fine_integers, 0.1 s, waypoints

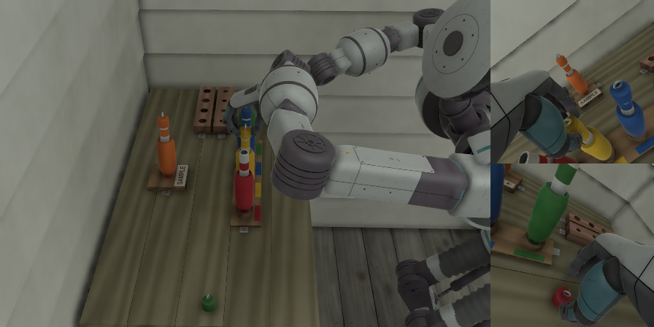R 566 -487 65, 0 -1 -100, 94 -33 0, 47, tips 21 25 153, 34 92 155, 9 92 154. L 686 -186 235, 3 -1 -100, -99 10 -3, 24, tips 21 -36 152, 34 -79 154, 9 -80 153. Base. Camera 626 1314 1240, 3 -80 -60, -100 -4 0
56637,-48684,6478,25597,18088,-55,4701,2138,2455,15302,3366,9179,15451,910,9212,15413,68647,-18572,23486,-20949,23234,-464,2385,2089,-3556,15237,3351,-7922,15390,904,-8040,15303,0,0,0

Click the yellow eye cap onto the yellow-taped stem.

56722,-48681,5484,25612,18097,-71,4003,2138,2855,15302,3366,8679,15451,910,8812,15413,68719,-18556,23388,-21040,23251,-257,945,2089,-3756,15237,3351,-7822,15390,904,-7940,15303,85,1,-2
